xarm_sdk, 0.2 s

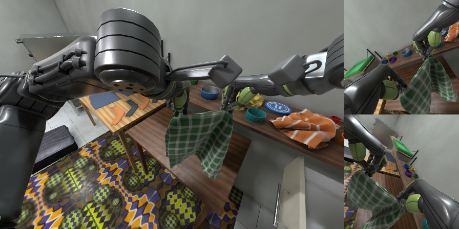R 388 -163 1240, 16 15 -98, 92 33 20, 0, tips 11 53 121, 23 55 127, 4 66 124, -12 53 120, -27 56 109. L 374 -28 1240, 15 -15 -98, -93 30 -19, 0, tips 10 -55 118, 22 -49 125, 5 -69 123, -13 -55 122, -28 -56 109. Base. Head 0 38. Camera 111 1 1439, 79 0 -62, 0 -100 0
right.set_servo_cartesian([387.5, -163.3, 1239.6, 168.5, -4.9, 110.5])
right.set_gripper_position(0)
right.move_thumb(10.8, 53.0, 120.5)
right.move_index(23.1, 55.4, 127.1)
right.move_middle(4.4, 66.1, 124.5)
right.move_ring(-12.5, 53.4, 119.9)
right.move_little(-27.3, 55.9, 109.3)
left.set_servo_cartesian([373.7, -27.6, 1240.0, -168.9, -5.4, -109.2])
left.set_gripper_position(0)
left.move_thumb(9.7, -54.6, 118.2)
left.move_index(21.7, -49.2, 125.3)
left.move_middle(4.6, -68.5, 123.5)
left.move_ring(-12.8, -54.9, 121.5)
left.move_little(-27.9, -56.2, 109.2)
base.move(0.0, 0.0, 0.0)
head.move(0.1, 38.1)

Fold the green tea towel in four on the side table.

right.set_servo_cartesian([387.2, -166.3, 1240.1, 168.4, -4.9, 110.3])
right.move_thumb(18.6, 73.7, 109.2)
right.move_index(19.0, 32.0, 116.9)
right.move_middle(4.7, 61.0, 122.9)
right.move_ring(-12.4, 52.8, 119.6)
right.move_little(-27.2, 55.9, 109.3)
left.set_servo_cartesian([373.2, -29.1, 1240.0, -168.9, -5.4, -109.1])
left.move_thumb(18.8, -69.4, 109.4)
left.move_index(18.4, -29.9, 115.8)
left.move_middle(4.6, -65.5, 122.4)
left.move_ring(-12.8, -54.7, 121.5)
base.move(-13.4, -30.4, -5.7)
head.move(0.1, 37.9)
